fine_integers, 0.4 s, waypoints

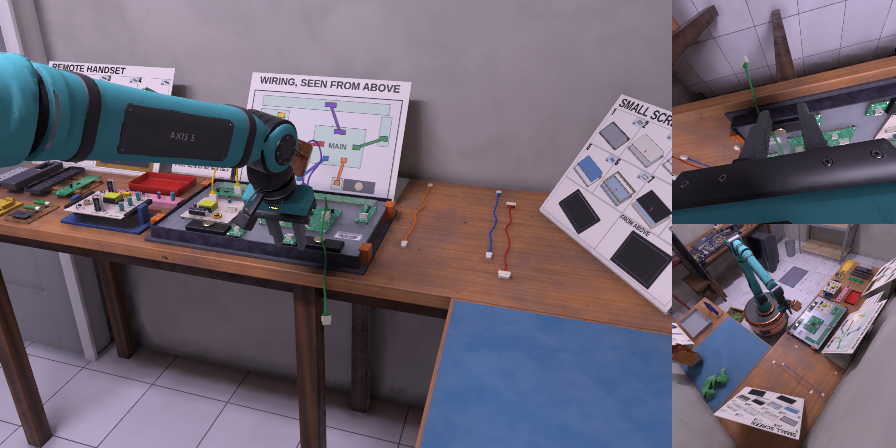R 655 -42 884, 37 5 -93, -14 99 0, 33. Base. Camera -105 -508 1347, 81 40 -44, 44 -90 -1
65493,-4193,88418,-1990,27540,374,3291,0,0,0

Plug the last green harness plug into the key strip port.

62937,-4574,83445,-1957,26846,433,3291,-5,-12,4
